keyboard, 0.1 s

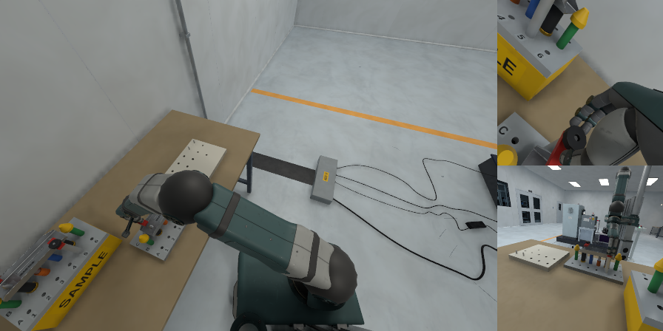R -474 751 268, 0 100 0, -94 0 34, 31, tips 14 24 124, 24 69 126, 6 71 125. Base. Head 0 54. Camera 898, 0 81 59, 100 0 0

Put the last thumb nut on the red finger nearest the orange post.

> z11
